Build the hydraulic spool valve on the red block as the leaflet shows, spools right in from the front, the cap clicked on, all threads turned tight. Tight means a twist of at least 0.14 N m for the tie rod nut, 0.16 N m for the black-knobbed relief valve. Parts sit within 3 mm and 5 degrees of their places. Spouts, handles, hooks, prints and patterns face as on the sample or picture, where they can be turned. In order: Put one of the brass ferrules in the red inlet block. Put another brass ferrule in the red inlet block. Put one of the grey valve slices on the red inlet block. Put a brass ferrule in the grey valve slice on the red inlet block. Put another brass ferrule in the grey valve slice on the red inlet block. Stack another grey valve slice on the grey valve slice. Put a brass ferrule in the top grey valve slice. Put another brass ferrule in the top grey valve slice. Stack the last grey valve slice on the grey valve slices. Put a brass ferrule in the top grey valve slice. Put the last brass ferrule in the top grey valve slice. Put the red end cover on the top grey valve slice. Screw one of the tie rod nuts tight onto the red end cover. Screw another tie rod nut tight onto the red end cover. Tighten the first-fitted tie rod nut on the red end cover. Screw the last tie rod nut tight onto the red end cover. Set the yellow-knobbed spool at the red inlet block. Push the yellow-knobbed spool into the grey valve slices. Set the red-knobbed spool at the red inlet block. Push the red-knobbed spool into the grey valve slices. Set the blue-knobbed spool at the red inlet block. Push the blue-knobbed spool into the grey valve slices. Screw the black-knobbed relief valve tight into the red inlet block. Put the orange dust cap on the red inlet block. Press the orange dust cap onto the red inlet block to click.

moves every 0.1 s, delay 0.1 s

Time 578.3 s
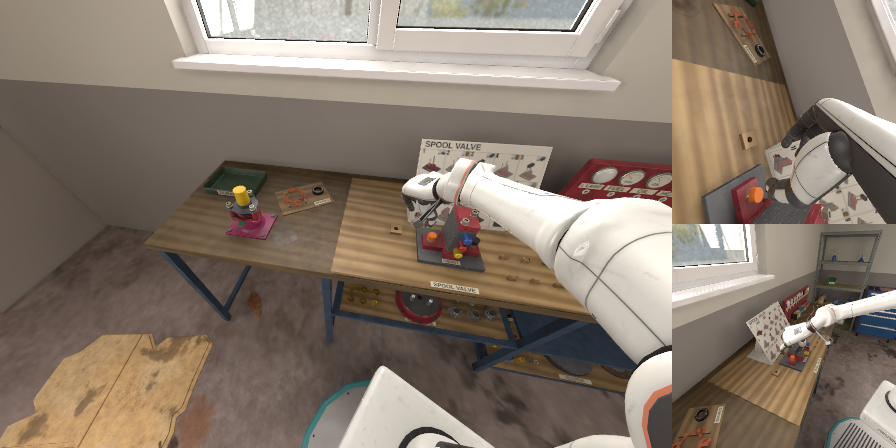C547 R566628381533593518457498590037t521526676i522608678m509561606r486557594l470555585e549532245

done
